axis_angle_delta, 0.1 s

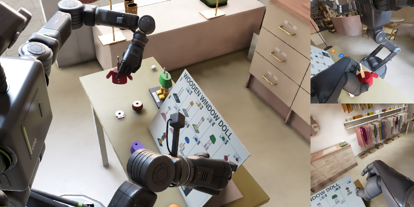R 570 -129 376, 28 70 -65, 93 -37 0, 24, tips 15 20 124, 15 74 125, 6 43 74, -10 40 66, -21 39 60. L 266 435 188, -48 2 -88, 4 100 0, 20, tips 16 -22 124, 16 -70 125, 7 -45 63, -10 -43 56, -22 -42 51. Base. Camera 424 -565 982, -1 72 -70, 100 2 1

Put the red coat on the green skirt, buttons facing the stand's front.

right position: 0.0 0.0 0.0; rotation: 0.87 0.44 0.23 0.1; gripper: 2.4; thumb: 0.0 0.0 0.0; index: 0.0 0.0 0.0; middle: 0.0 0.0 0.0; little: 0.0 0.0 0.0
left position: 1.8 -0.3 1.4; rotation: -0.01 0.01 -1.00 9.0; gripper: 0.5; thumb: 0.1 -1.2 -0.2; index: 0.1 1.1 -0.3; middle: 0.0 0.1 0.0; ring: 0.0 0.0 0.0; little: 0.0 0.0 0.0
